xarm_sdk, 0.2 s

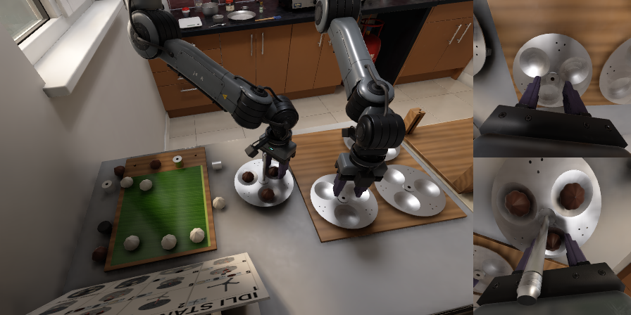R 334 28 41, 0 0 -100, -85 -53 0, 47. L 470 186 64, 0 0 -100, 29 96 0, 45. Base. Camera 755 -148 587, -67 10 -74, 20 98 -5
right.set_servo_cartesian([333.9, 28.3, 41.5, 179.8, -0.1, -57.7])
right.set_gripper_position(429)
left.set_servo_cartesian([470.0, 185.7, 63.6, -179.9, 0.1, 163.3])
left.set_gripper_position(407)
base.move(0.0, 0.0, 0.0)

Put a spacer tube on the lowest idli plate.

right.set_servo_cartesian([332.5, 28.1, 55.5, 179.7, -0.1, -57.7])
left.set_servo_cartesian([470.0, 185.5, 63.6, -179.9, 0.1, 163.3])
base.move(0.1, 0.0, 0.0)
